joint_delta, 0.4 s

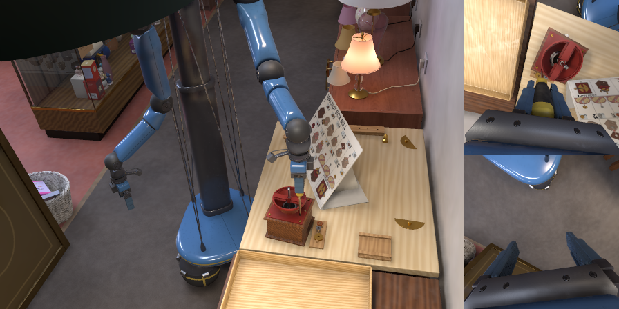R joints 78 -10 71 0 -62 0, 132 -449 726, 0 0 -100, 98 22 0, 94. L joints -8 54 37 0 -91 71, 709 126 1060, 1 0 -100, -89 46 -1, 30. Torso joints 831. Base. Camera 1761 -362 2111, -76 20 -61, 33 94 -10

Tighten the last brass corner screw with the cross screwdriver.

R501499501500500499500 L496584323500592508470 B500500500
